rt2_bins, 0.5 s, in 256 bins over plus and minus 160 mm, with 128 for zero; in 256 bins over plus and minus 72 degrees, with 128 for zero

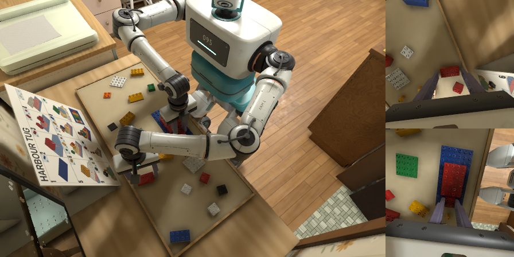R 358 98 50, 0 0 -100, -100 8 0, 31. L 575 171 53, 0 0 -100, 94 -34 0, 73. Base. Camera 638 489 816, -36 -40 -84, -77 64 2

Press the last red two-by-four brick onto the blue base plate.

0 128 127 124 128 128 128 214 128 128 114 128 128 128 111 128 128 128
